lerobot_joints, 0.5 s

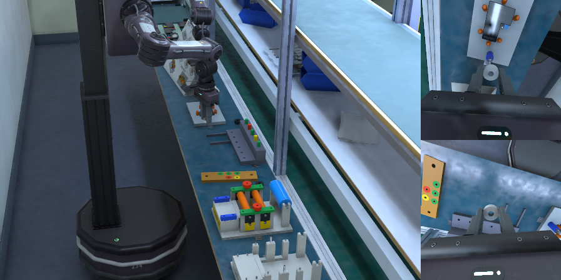R joints 104 90 -123 130 -75 -12 -71, 301 -346 158, 0 0 -100, -34 94 0, 27. L joints 95 26 -116 116 -67 -6 -82, 359 78 142, 0 0 -100, -99 -17 0, 27. Torso joints 773. Base. Camera -104 -2467 1238, 17 86 -48, 98 -20 0
{"right_j1.pos": 104.2, "right_j2.pos": 90.0, "right_j3.pos": -123.2, "right_j4.pos": 130.1, "right_j5.pos": -75.2, "right_j6.pos": -12.3, "right_j7.pos": -71.2, "right_grip.pos": 25, "left_j1.pos": 94.9, "left_j2.pos": 26.2, "left_j3.pos": -115.6, "left_j4.pos": 116.5, "left_j5.pos": -67.0, "left_j6.pos": -6.3, "left_j7.pos": -82.3, "left_grip.pos": 25, "t1.pos": 773.3, "forward.pos": 0.0, "left.pos": 0.0, "turn_left.pos": 0.0}

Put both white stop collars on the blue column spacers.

{"right_j1.pos": 104.2, "right_j2.pos": 90.0, "right_j3.pos": -123.2, "right_j4.pos": 130.1, "right_j5.pos": -75.2, "right_j6.pos": -12.3, "right_j7.pos": -71.1, "right_grip.pos": 0, "left_j1.pos": 93.0, "left_j2.pos": 25.6, "left_j3.pos": -116.8, "left_j4.pos": 114.7, "left_j5.pos": -65.6, "left_j6.pos": -7.9, "left_j7.pos": -83.7, "left_grip.pos": 0, "t1.pos": 773.3, "forward.pos": 0.0, "left.pos": -0.2, "turn_left.pos": 0.0}
